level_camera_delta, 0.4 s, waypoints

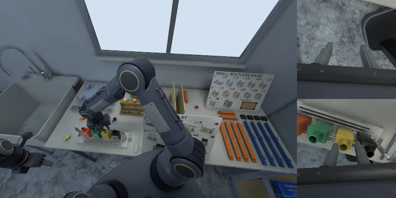R -265 658 281, 0 100 0, 96 0 28, 35. L -498 617 88, 0 100 0, 100 0 2, 59. Base. Head -25 52. Camera 799, 0 79 61, 100 0 0

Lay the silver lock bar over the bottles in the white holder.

R614455571500476500499 L512508651500447500501 B500500500 E501500
